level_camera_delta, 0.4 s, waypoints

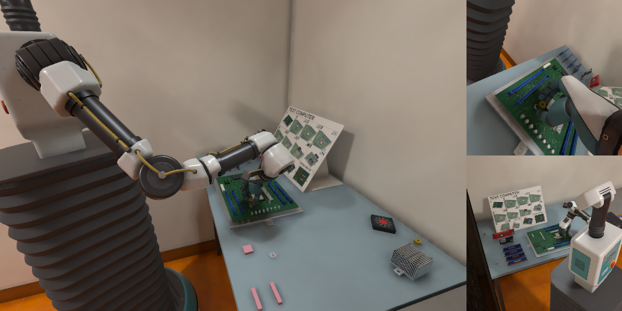R 40 455 633, -1 100 3, -55 -3 83, 20, tips 15 30 124, 24 64 125, 6 64 125, -10 40 66, -22 39 60. Base. Camera 510, -2 41 91, 100 6 0

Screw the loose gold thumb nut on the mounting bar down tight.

R498498500500494501499t500500500i500500500m500499500r500500500l500500500 B500500500
